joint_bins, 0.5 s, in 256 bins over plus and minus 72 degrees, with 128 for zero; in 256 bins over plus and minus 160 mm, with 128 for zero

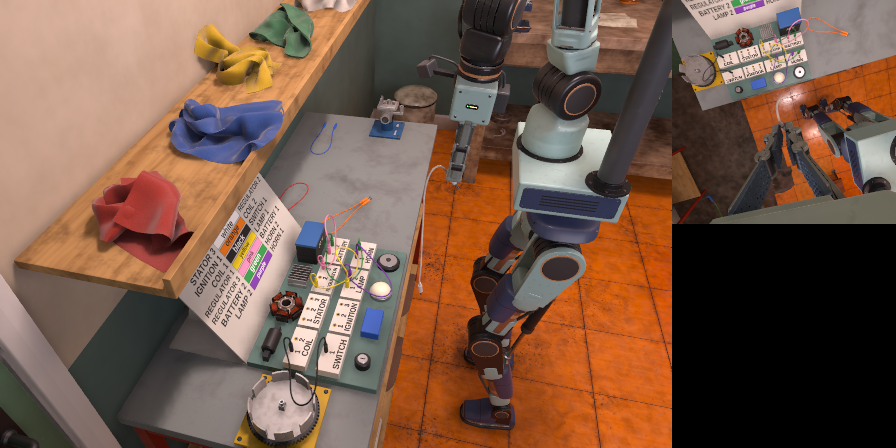R joints -28 8 38 101 -10 74 70, 239 359 1213, 7 -5 -100, -1 -100 5, 8. Torso joints 435. Base. Camera 244 1104 1721, 21 -72 -66, -97 -25 -3

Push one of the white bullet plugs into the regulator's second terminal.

124 129 130 128 126 124 133 0 128 128 128 128
